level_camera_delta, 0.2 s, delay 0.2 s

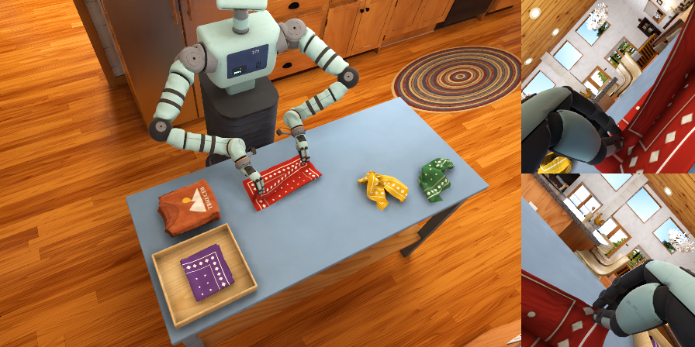R 31 1185 730, 28 86 -42, 47 -50 -72, 0, tips 13 36 103, 19 45 105, 4 45 105. L 225 1224 912, 18 82 -54, -27 57 78, 0, tips 13 -36 103, 17 -47 105, 3 -44 103. Base. Camera 2098, 2 82 57, 100 -3 0

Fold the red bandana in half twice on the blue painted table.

R494514512496498498500t502514494i498489495m500496498 L500500500500500500501t501487494i500512495m500502499 B500500500
